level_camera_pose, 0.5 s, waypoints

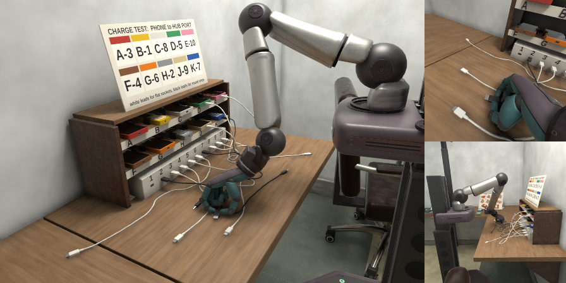R -9 483 690, -16 90 -41, -93 0 36, 4, tips 18 33 106, 18 60 107, 7 44 69, -9 40 61, -21 40 55. Base. Camera 479, -2 37 93, 100 5 0
R498621422484590459407500536004t500500500i500500500m500500500r500500500l500500500 B500500500

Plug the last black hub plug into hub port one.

R497617423483590460408500540000t500510495i502490495m500500497r500500496l500500498
